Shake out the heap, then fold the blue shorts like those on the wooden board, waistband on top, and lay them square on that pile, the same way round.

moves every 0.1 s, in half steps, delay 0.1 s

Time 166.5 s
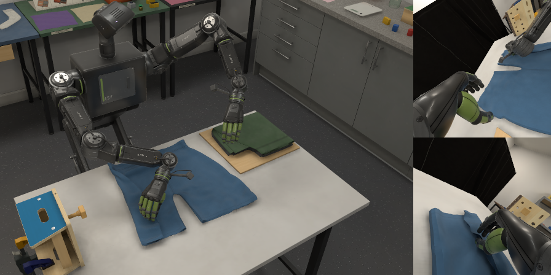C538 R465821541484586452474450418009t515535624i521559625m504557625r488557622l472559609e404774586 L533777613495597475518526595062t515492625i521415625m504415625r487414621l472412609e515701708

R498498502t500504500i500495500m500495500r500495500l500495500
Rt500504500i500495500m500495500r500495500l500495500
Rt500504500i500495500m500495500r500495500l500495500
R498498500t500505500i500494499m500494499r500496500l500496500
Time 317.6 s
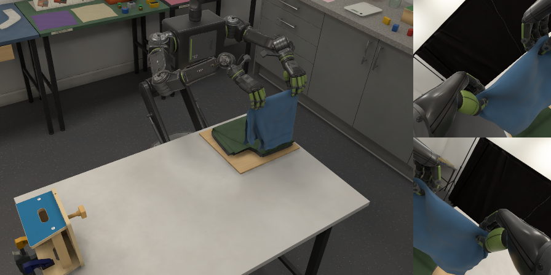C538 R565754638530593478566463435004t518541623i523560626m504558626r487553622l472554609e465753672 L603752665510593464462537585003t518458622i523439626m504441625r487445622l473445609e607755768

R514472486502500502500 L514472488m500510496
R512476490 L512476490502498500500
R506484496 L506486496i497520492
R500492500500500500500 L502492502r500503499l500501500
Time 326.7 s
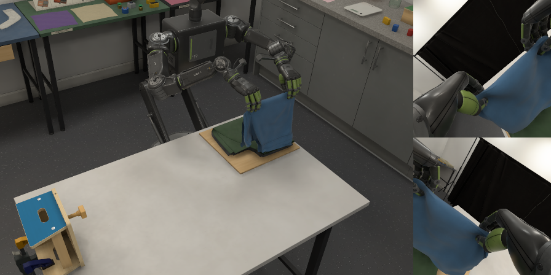C538 R562761643533591475565459436004t518541623i523560626m504558626r487553622l472554609e460759672 L600760670512591460463541583003t517459622i519440626m503442625r487446622l473446609e609761774

R490508506486500484500e472526503 L492510504482500493500
R492510506486500486500e474522503 L494510504482500491500
R492512504486502486500 L494512506482500491500t502476489
R492512506486500486500 L494512506482500493500
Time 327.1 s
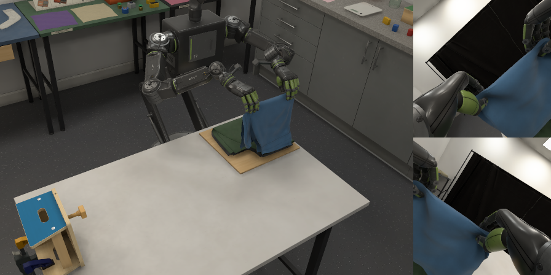C538 R561764644543583465560445441004t518541623i523560626m504558626r487553622l472554609e454765673 L599762671518584448466555576003t517458622i519439626m503442625r487446622l473446609e610767778

R492510506486500484500i497480492 L494510506482502493500
R494508506486500484500 L494508504482502493500
R494506504488500486500 L494508504482500493500i501521492
R496502502492500492500 L496504504
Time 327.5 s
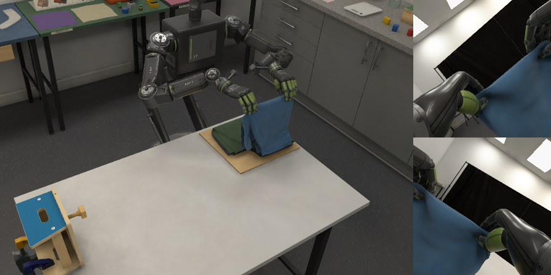C538 R560766645551575458554434447003t517541623i520561626m504558626r487553622l472554609e449772675 L598764671522576438469565569002t517458622i519439626m503442626r487446622l473446609e610774783

L498500502496500498500m501510496r501503499
Lt500476488l500501500
Lt500476488
hold
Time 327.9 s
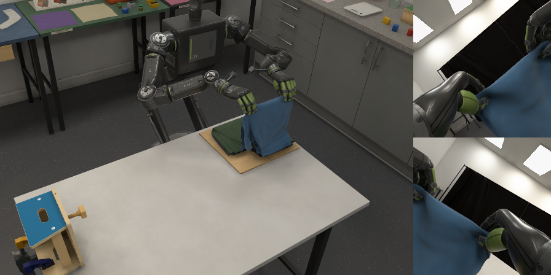C538 R560767644553572455551431450003t517541623i519560626m504558626r487553622l472554609e448774675 L598765671524572435471569566002t519458622i523439626m503442626r487446622l473447609e610777784

hold
hold
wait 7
R496498504 L498498504
R494504506 L496504504
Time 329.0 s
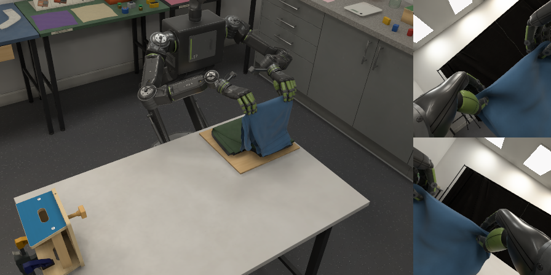C538 R560767645553572455551431450003t517541623i519560626m504558626r487553622l472554609e448774675 L598765671524572435471569566002t519458622i523439626m503442626r487446622l473447609e610777784

R492512506498500498500 L494512506498500500500e500506508
R492516508 L492516508
R490516510 L492516510498500500500
R490514510 L490516510498500498500
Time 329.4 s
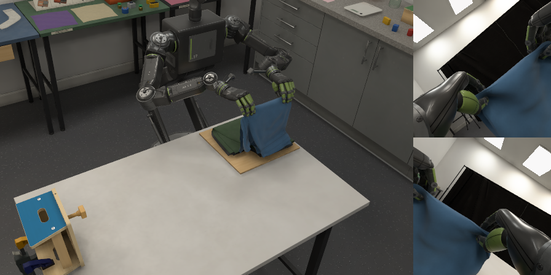C538 R558770646554571455551430450003t517541623i519560626m504558626r487553622l472554609e446776676 L597768672524571434471570565002t519458622i523439627m503442626r487446622l473447609e610778785

R488514510498502498500 L488512510
R488512512 L488512512
R488512514 L490512512498500500500
R489510516 L488512514
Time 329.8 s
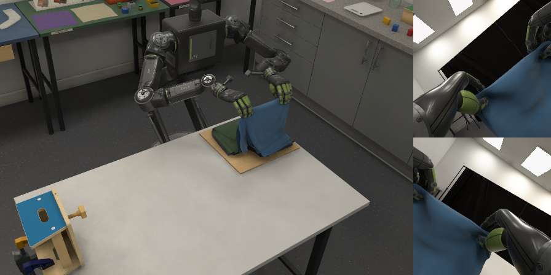C538 R556773648554570454550429450003t517541623i519560626m504558626r487553622l472554609e444779678 L595772674524571433471571564002t519458622i523439627m503442626r487446622l473447609e609781787

R487512516 L487512516
R487510516498500498500 L487510518
R487512516 L485512518498500500500
R487512518e484504505 L487512518498500498500
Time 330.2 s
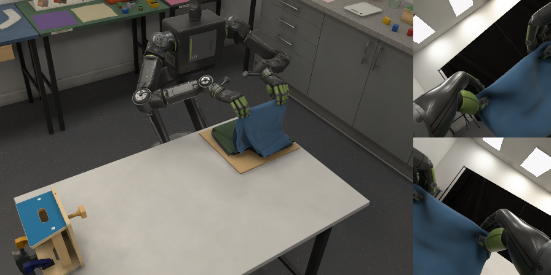C538 R554776651554570453550429451003t517541623i519560626m504558626r487553622l472554609e441782679 L593775677524570433471571564002t519458622i523439627m503442626r487446622l473447609e608784790

R487512518 L487514518
R487514520 L485514518
R485518520 L485516520
R485518520 L485518522
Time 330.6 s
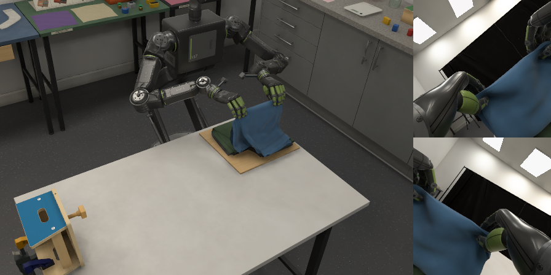C538 R551780655554570453549428451003t517541623i519560626m504558626r487553622l472554609e438783680 L589779681525569433471572563002t519458622i523439627m503442626r487446622l473447609e607787792

R485518522 L485520522e501510518
R485520524 L485520522
R485522522 L485520522
R485520520 L485518520
